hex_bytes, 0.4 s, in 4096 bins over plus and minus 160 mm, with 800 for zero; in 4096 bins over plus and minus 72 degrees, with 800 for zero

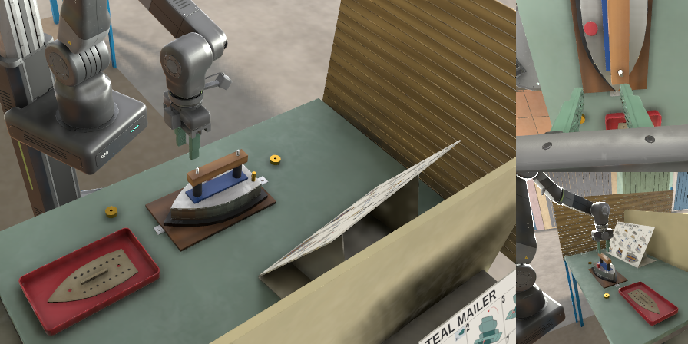R -92 845 932, 1 100 0, 60 -1 -80, 42. Base. Camera 1036, 5 70 71, 100 -7 0

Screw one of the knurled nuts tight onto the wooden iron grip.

42C640A3780A8037F29E6800800800
